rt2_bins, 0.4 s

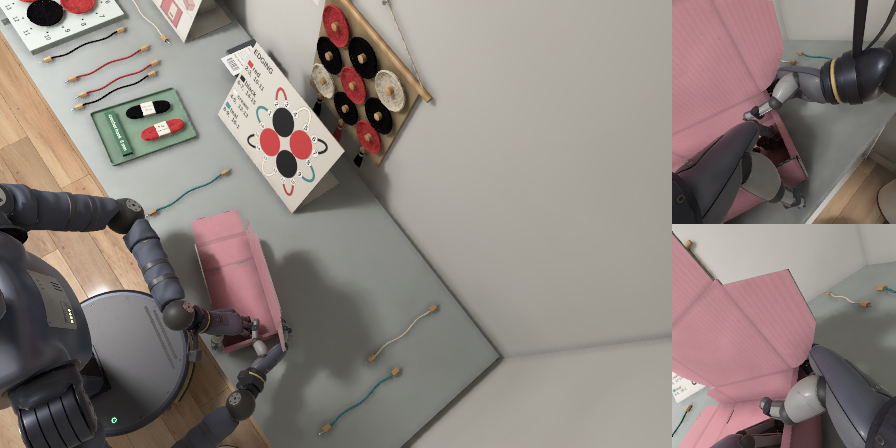R 498 -215 867, 26 90 -35, 96 -29 -2, 43, tips 29 19 125, 21 76 126, 4 77 126, -13 84 122, -27 79 109. L 393 -207 822, -8 -31 -95, -97 22 1, 83, tips 14 0 126, 20 -97 126, 4 -98 125, -13 -97 121, -27 -93 108. Camera 382 -348 2169, 31 21 -93, 85 -49 17

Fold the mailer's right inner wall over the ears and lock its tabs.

0 128 128 129 128 128 128 142 128 128 128 128 128 128 128 128 128 128 128 128 128 128 128 127 122 130 128 128 128 40 128 128 128 128 128 128 128 128 128 128 128 128 128 128 128
